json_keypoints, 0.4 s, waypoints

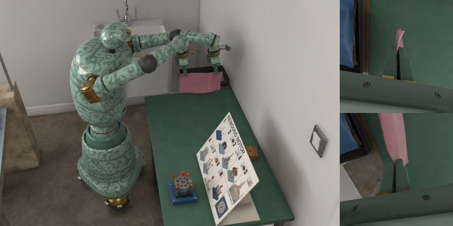R 502 143 189, 12 5 -99, 32 -95 -1, 2. L 671 200 188, 14 6 -99, 31 -95 -1, 2. Base. Camera 884 -1571 1335, -21 74 -63, 97 25 -2
{"right": {"points": [487.7, 136.8, 308.3, 498.4, 153.6, 189.4, 505.5, 132.6, 189.2]}, "left": {"points": [654.8, 193.3, 307.1, 674.6, 189.4, 188.3, 667.7, 210.5, 188.5]}, "base": [0.0, 0.0, 0.000]}

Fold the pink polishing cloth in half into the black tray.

{"right": {"points": [487.5, 138.0, 308.2, 498.2, 154.8, 189.3, 505.5, 133.3, 189.1]}, "left": {"points": [654.7, 194.6, 307.0, 674.6, 190.1, 188.2, 667.5, 211.9, 188.4]}, "base": [-6.3, 85.5, -0.017]}
